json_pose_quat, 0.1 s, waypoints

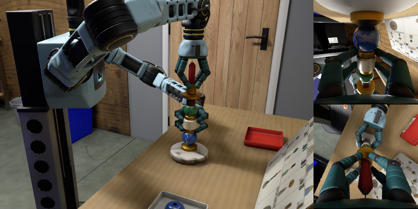R 438 -180 258, 0 0 -100, 99 14 0, 12, tips 19 -14 131, 19 14 131, -19 13 131, -19 -13 131. L 438 -174 115, -21 -98 0, 98 -21 0, 31, tips 19 25 130, 19 -23 130, -19 -26 131, -19 28 131. Base. Camera 339 -1013 495, -1 94 -35, 100 1 -1
{"right": {"position": [0.438, -0.180, 0.258], "rotation": [0.001, -0.657, -0.754, 0.002], "gripper": 0.012, "thumb": [0.019, -0.014, 0.131], "index": [0.019, 0.014, 0.131], "middle": [-0.019, 0.013, 0.131], "ring": [-0.019, -0.013, 0.131]}, "left": {"position": [0.438, -0.174, 0.115], "rotation": [0.445, 0.550, 0.443, -0.551], "gripper": 0.031, "thumb": [0.019, 0.025, 0.130], "index": [0.019, -0.023, 0.130], "middle": [-0.019, -0.026, 0.131], "ring": [-0.019, 0.028, 0.131]}, "base": [0.000, 0.000, 0.000]}

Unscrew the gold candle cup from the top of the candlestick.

{"right": {"rotation": [0.000, -0.654, -0.756, 0.001], "gripper": 0.000, "thumb": [0.019, -0.010, 0.131], "index": [0.019, 0.010, 0.131], "middle": [-0.019, 0.010, 0.131], "ring": [-0.019, -0.010, 0.131]}, "left": {"rotation": [0.440, 0.552, 0.445, -0.551], "gripper": 0.016, "thumb": [0.019, 0.016, 0.127], "index": [0.019, -0.005, 0.124], "middle": [-0.019, -0.004, 0.123], "ring": [-0.019, 0.005, 0.123]}}
